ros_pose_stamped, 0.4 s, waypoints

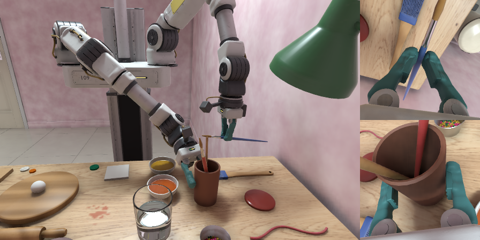R 519 276 57, 82 37 -44, 42 -91 0, 60. L 410 364 126, 2 -2 -100, -99 -12 -2, 6. Camera 956 170 380, -93 9 -35, 9 100 1
right_pose: {position: {x: 0.5190, y: 0.2758, z: 0.0572}, orientation: {x: -0.828, y: -0.180, z: -0.518, w: 0.113}}
right_gripper: {position: 0.0598}
left_pose: {position: {x: 0.4097, y: 0.3644, z: 0.1259}, orientation: {x: 0.748, y: -0.664, z: 0.015, w: 0.002}}
left_gripper: {position: 0.0064}

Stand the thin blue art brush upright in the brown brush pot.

right_pose: {position: {x: 0.5189, y: 0.2757, z: 0.0570}, orientation: {x: -0.828, y: -0.181, z: -0.518, w: 0.112}}
right_gripper: {position: 0.0503}
left_pose: {position: {x: 0.4703, y: 0.3319, z: 0.2099}, orientation: {x: 0.801, y: -0.547, z: 0.212, w: 0.122}}
left_gripper: {position: 0.0039}
